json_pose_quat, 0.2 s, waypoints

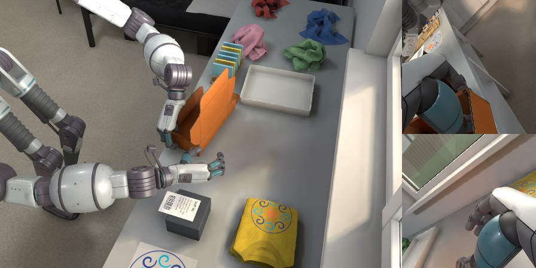R 851 -127 867, 11 93 -34, 99 -11 0, 53, tips 21 22 153, 30 95 154, 6 95 154. L 680 -21 753, 18 -2 -98, 2 100 -2, 14, tips 20 -37 152, 30 -68 154, 6 -74 152. Base. Camera 1067 -850 1830, -21 63 -75, 95 32 0
{"right": {"position": [0.851, -0.127, 0.867], "rotation": [0.383, -0.612, -0.544, -0.427], "gripper": 0.053, "thumb": [0.021, 0.022, 0.153], "index": [0.030, 0.095, 0.154], "middle": [0.006, 0.095, 0.154]}, "left": {"position": [0.680, -0.021, 0.753], "rotation": [0.088, 0.010, 0.996, -0.009], "gripper": 0.014, "thumb": [0.020, -0.037, 0.152], "index": [0.030, -0.068, 0.154], "middle": [0.006, -0.074, 0.152]}, "base": [0.000, 0.000, 0.000]}

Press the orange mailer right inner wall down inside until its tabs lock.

{"right": {"position": [0.837, -0.127, 0.865], "rotation": [0.381, -0.616, -0.542, -0.426]}, "left": {"position": [0.681, -0.020, 0.749], "rotation": [0.087, 0.010, 0.996, -0.011], "gripper": 0.000, "thumb": [0.021, -0.041, 0.151], "index": [0.030, -0.064, 0.152], "middle": [0.006, -0.073, 0.152]}}
